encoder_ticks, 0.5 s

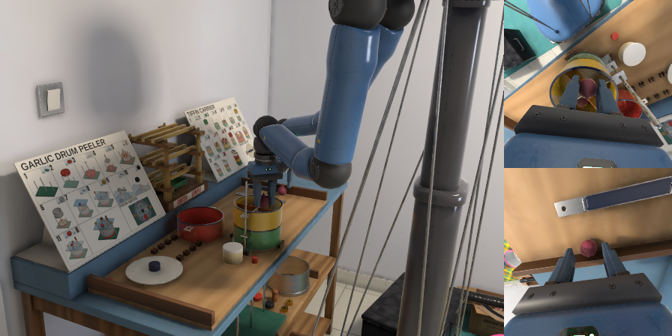R joints 32 24 49 0 -74 57, 483 -470 842, -1 1 -100, 100 0 -1, 52. L joints -39 2 99 0 -101 -6, 367 -15 945, 0 0 -100, 70 71 0, 34. Torso joints 834. Base. Camera -168 1253 1480, 40 -87 -30, -91 -42 3
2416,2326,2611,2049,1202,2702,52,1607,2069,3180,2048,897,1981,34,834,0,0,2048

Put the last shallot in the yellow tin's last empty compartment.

2414,2362,2494,2045,1285,2705,12,1606,2067,3077,2048,1001,1982,0,834,0,0,2048
